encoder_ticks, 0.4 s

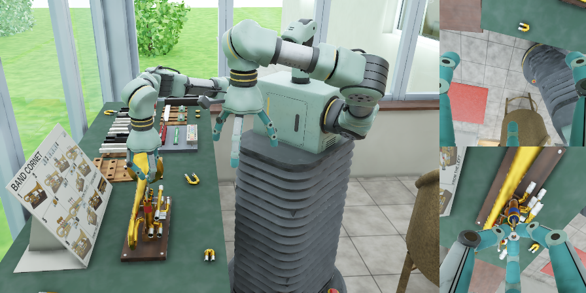R joints 105 22 -93 70 -119 120 51, 588 -137 198, 0 0 -100, -73 69 0, 10, tips 0 -11 146, 12 7 146, -12 8 146. L joints 129 24 -104 72 -104 130 -88, 516 153 361, 0 0 -100, 0 -100 0, 142, tips 0 82 147, 71 -41 147, -71 -41 147. Torso joints 263. Base. Camera 1134 663 735, -66 -62 -43, -69 73 0
3242,2297,990,2846,698,3408,2633,10,0,-11,146,12,7,146,-12,8,146,3514,2316,869,2871,866,3523,1042,142,0,82,147,71,-41,147,-71,-41,147,263,0,0,2048

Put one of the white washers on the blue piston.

3238,2296,991,2847,698,3405,2636,0,0,-7,144,5,4,143,-5,4,143,3514,2316,869,2871,866,3523,1042,142,0,82,147,71,-41,147,-71,-41,147,263,0,0,2048
